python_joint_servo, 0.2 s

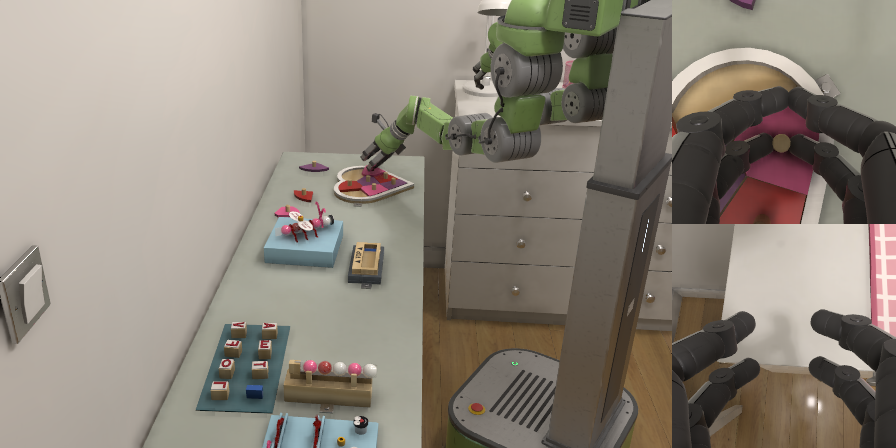R joints 34 -10 67 68 20 -105 140, 507 -559 213, 37 -53 -77, -82 -57 0, 35, tips 18 -26 146, 18 26 146, -18 26 147, -18 -26 147. L joints -34 10 52 28 -6 -68 149, 660 -85 49, 64 0 -77, -1 -100 -1, 0, tips 18 9 146, 18 -4 146, -18 -14 147, -18 11 146. Torso joints 662. Base. Camera -505 1657 899, 53 -72 -45, -80 -59 -1
right.servo_j([0.602, -0.173, 1.171, 1.182, 0.350, -1.831, 2.444])
right.gripper.move(0.035)
right.move_thumb(0.018, -0.026, 0.146)
right.move_index(0.018, 0.026, 0.146)
right.move_middle(-0.018, 0.026, 0.147)
right.move_ring(-0.018, -0.026, 0.147)
left.servo_j([-0.592, 0.183, 0.903, 0.491, -0.111, -1.182, 2.598])
left.gripper.move(0.000)
left.move_thumb(0.018, 0.009, 0.146)
left.move_index(0.018, -0.004, 0.146)
left.move_middle(-0.018, -0.014, 0.147)
left.move_ring(-0.018, 0.011, 0.146)
torso.move(0.662)
base.move(0.000, 0.000, 0.000)

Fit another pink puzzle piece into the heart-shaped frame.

left.servo_j([-0.593, 0.182, 0.895, 0.490, -0.117, -1.173, 2.601])
left.move_thumb(0.018, 0.006, 0.144)
left.move_index(0.018, 0.000, 0.144)
left.move_middle(-0.018, -0.009, 0.145)
left.move_ring(-0.018, 0.006, 0.144)
